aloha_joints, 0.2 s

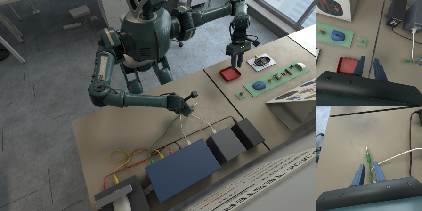R joints 97 26 -101 91 -59 56 -47, 461 26 56, -11 55 -82, 98 21 0, 27. L joints 135 78 -111 124 -87 86 45, 414 330 182, 43 0 -90, 0 -100 0, 27. Torso joints 261. Base. Camera 767 -296 813, -44 21 -87, 44 90 0
[2.363, 1.359, -1.941, 2.162, -1.527, 1.509, 0.785, 0.24, 1.696, 0.453, -1.768, 1.587, -1.029, 0.975, -0.826, 0.24, 0.261, 0.000, 0.000, 0.000]

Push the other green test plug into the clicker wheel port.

[2.364, 1.357, -1.939, 2.160, -1.525, 1.511, 0.784, 0.24, 1.655, 0.396, -1.790, 1.579, -1.082, 0.913, -0.787, 0.24, 0.260, 0.000, 0.000, 0.000]
